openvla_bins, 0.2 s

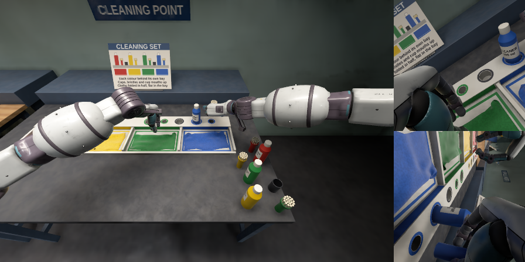R 96 -123 820, 0 -21 98, -100 0 0, 21, tips 22 37 153, 30 78 154, 6 79 154. L -211 -22 719, 0 70 72, 1 72 -70, 19, tips 21 -38 154, 30 -78 155, 6 -78 155. Base. Head 0 46. Camera 635, 0 -70 -72

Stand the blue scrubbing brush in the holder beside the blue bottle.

128 129 129 128 128 128 14 128 128 128 128 128 128 128 128 128 128 128 128 128 128 128 41 128 128 128 128 128 128 128 128 128 128 128 128 128 128
